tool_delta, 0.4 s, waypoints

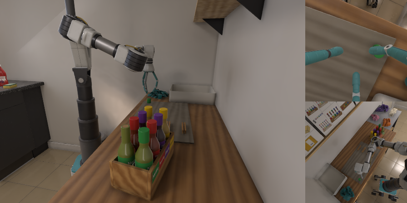R -28 301 1206, 0 100 0, 33 0 94, 56, tips 0 -35 200, 30 17 199, -30 17 199. Base. Camera 427, 0 30 95, 100 -1 0

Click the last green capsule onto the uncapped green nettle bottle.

R520563541499499503499t500500500i500500500m500500500 B500500500
